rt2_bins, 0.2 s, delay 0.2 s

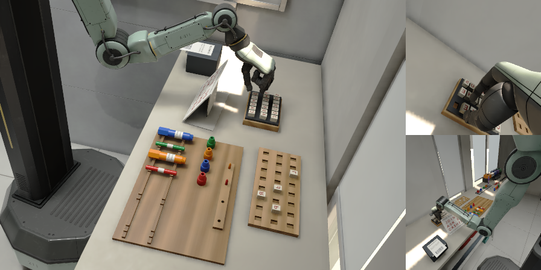R 619 219 70, 6 1 -100, 99 11 6, 11, tips 19 36 148, 21 78 150, 8 54 76, -13 52 68. Base. Camera 767 -869 805, -20 72 -67, 93 36 11

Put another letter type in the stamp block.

0 142 88 129 128 130 128 231 128 128 128 127 128 128 128 128 131 128 128 131 128 128 128
